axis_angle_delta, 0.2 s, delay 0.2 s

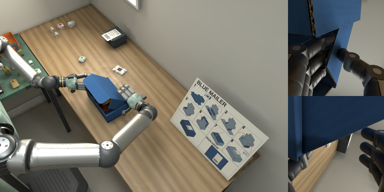R 670 -87 102, 3 94 -34, -25 34 91, 72, tips 0 -45 145, 23 44 147, 0 44 147, -23 44 147. L 573 97 115, 87 -48 -13, 49 87 10, 0, tips 0 10 144, 23 -8 148, 0 -6 147, -23 -4 147. Base. Camera 235 -805 1200, 37 47 -80, 79 -62 0

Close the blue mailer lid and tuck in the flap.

right position: -0.9 1.9 -0.5; rotation: -0.08 -0.94 0.34 7.1; gripper: 7.8; thumb: 0.0 -0.3 0.0; index: 0.0 0.3 0.0; middle: 0.0 0.3 0.0; ring: 0.0 0.3 0.0
left position: 0.0 0.0 -0.2; rotation: 0.74 0.56 -0.37 0.6; thumb: 0.0 -1.0 -0.3; index: 0.0 1.8 -0.9; middle: 0.0 0.9 -0.4; ring: 0.0 0.3 -0.1
base: 0.0 0.0 0.0
